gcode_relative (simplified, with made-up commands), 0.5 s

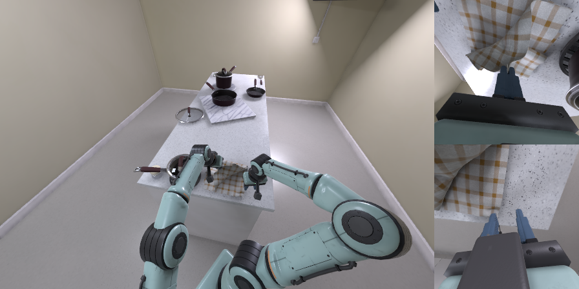R 135 -446 979, 12 -12 -99, -68 -73 0, 37. L 315 -415 1016, 2 -49 -87, 87 44 -23, 2. Camera 10 -61 1624, 48 -54 -69, -75 -67 0

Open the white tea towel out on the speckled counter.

T1 G91 G1 X25.8 Y21.1 Z-18.4 A-0.7 B-1.2 C-16.3 S37.3
T2 G91 G1 X8.2 Y-2.3 Z2.7 A-0.3 B1.0 C-0.1 S4.1
